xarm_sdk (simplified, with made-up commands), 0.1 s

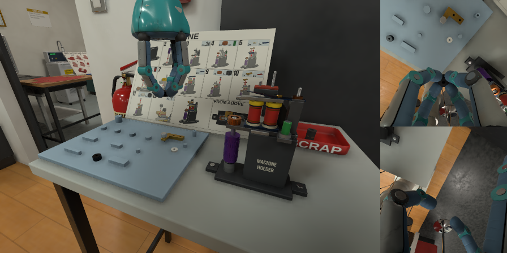R 403 -240 244, 0 -1 -100, -34 -94 1, 30, tips 0 -21 111, 94 0 111, 0 22 111, -93 0 111. L 415 183 154, -1 -1 -100, 99 -17 0, 11, tips 0 12 123, 12 0 122, 0 -12 122, -12 0 122. Base. Head 22 24. Camera 162 35 214, 85 34 -41, 37 -93 0
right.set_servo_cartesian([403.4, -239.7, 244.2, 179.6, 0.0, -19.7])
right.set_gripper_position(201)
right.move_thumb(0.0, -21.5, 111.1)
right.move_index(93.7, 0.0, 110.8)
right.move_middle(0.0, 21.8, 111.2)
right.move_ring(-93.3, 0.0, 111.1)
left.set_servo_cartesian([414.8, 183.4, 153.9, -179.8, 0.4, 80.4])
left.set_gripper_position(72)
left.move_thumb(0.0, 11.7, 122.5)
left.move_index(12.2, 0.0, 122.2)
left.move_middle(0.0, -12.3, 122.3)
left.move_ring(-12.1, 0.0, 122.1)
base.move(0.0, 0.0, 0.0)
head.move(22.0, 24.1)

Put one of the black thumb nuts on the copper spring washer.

right.set_servo_cartesian([403.5, -239.8, 244.5, 179.7, 0.0, -19.7])
right.move_thumb(0.0, -21.7, 111.1)
right.move_index(96.8, 0.0, 107.8)
right.move_middle(0.0, 21.9, 111.1)
right.move_ring(-96.5, 0.0, 108.0)
left.set_servo_cartesian([418.3, 142.3, 183.5, -179.2, 0.6, 105.9])
left.set_gripper_position(0)
left.move_thumb(0.0, 3.7, 118.5)
left.move_index(2.1, 1.0, 117.2)
left.move_middle(0.0, -0.3, 116.3)
left.move_ring(-3.3, 1.0, 117.2)
base.move(0.1, 0.0, 0.0)
